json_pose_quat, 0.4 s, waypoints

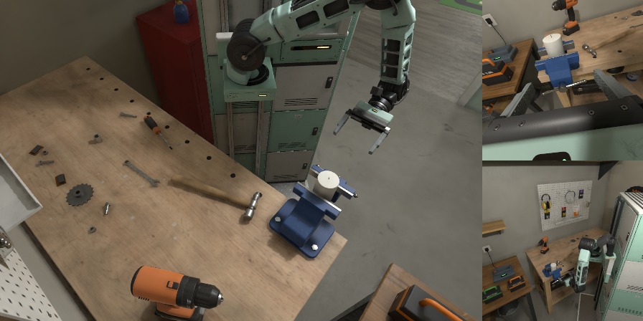R 477 189 163, 66 -67 -34, -71 -71 0, 110. Camera 1038 -190 826, -61 3 -79, 6 100 -1
{"arm": {"position": [0.477, 0.189, 0.163], "rotation": [0.219, 0.756, -0.315, 0.531], "gripper": 0.110}}

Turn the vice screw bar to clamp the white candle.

{"done": true}
